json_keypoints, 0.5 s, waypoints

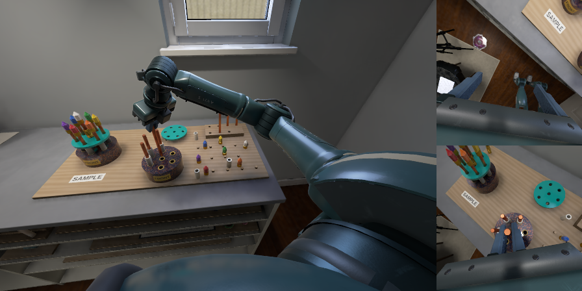R 577 -78 213, 48 23 -85, 44 -90 0, 11. L 467 368 296, 0 0 -100, 0 -100 0, 110. Base. Head -32 40. Camera 102 -44 490, 65 -40 -65, -52 -85 0
{"right": {"points": [520.1, -106.0, 315.2, 570.3, -63.9, 213.5, 584.0, -92.1, 213.4]}, "left": {"points": [466.5, 367.7, 416.3, 466.6, 302.7, 296.2, 466.5, 432.7, 296.3]}, "base": [0.0, 0.0, 0.000], "head": [-0.552, 0.704]}

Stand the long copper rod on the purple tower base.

{"right": {"points": [517.4, -103.1, 303.5, 570.0, -65.8, 201.8, 578.8, -83.8, 201.7]}, "left": {"points": [466.3, 367.6, 416.4, 466.5, 302.6, 296.3, 466.3, 432.6, 296.4]}, "base": [0.2, 0.2, 0.000]}
